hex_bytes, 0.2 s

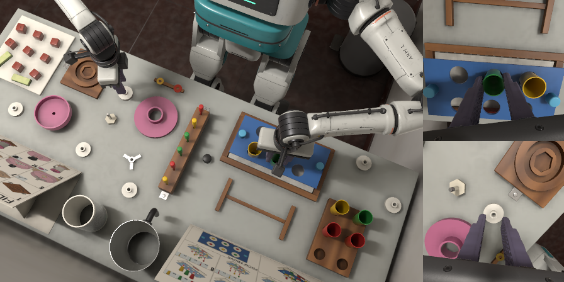R -272 1113 510, 0 100 0, -6 0 100, 28. L 170 1106 286, 0 100 -1, -98 1 20, 34. Base. Camera 1185, -1 96 29, 100 1 0

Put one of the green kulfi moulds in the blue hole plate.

800800800800800800C8E8008008008008008009FA800800800
